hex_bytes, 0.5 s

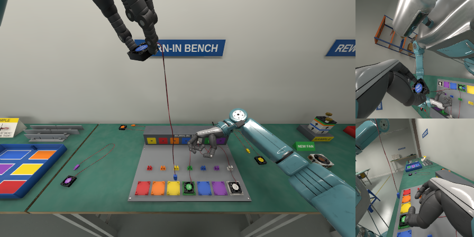R 82 392 279, -34 57 -75, -91 0 41, 14, tips 17 26 107, 18 68 107, 7 44 74. L -57 20 226, 26 94 24, -78 5 63, 24, tips 15 -16 124, 15 -66 125, 7 -44 63. Base. Head 0 37. Camera 517, 0 60 80, 100 0 0

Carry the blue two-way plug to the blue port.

7DA820831800800800D908008008008008008008008008007B86CF81185E81C867E83800800800800800800800800800800800800800800
